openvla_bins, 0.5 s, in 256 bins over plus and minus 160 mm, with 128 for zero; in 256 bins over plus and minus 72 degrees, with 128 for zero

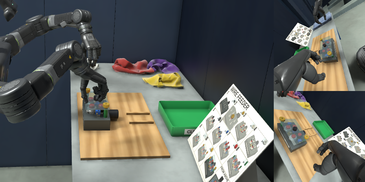R -164 29 1382, -8 92 38, 82 -16 56, 38, tips 15 21 124, 23 73 126, 6 73 125, -10 40 66, -22 39 60. L -227 -129 1734, -8 92 38, -56 -35 75, 38, tips 15 -20 124, 24 -73 125, 6 -73 125, -10 -40 66, -21 -39 60. Base. Camera 762, 8 -92 -38

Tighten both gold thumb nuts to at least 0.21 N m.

128 128 128 128 128 128 99 128 128 128 128 128 128 128 128 128 128 128 128 128 128 128 125 126 148 130 102 117 100 128 128 128 128 128 128 128 128 128 128 128 128 128 128 128 128 128 128
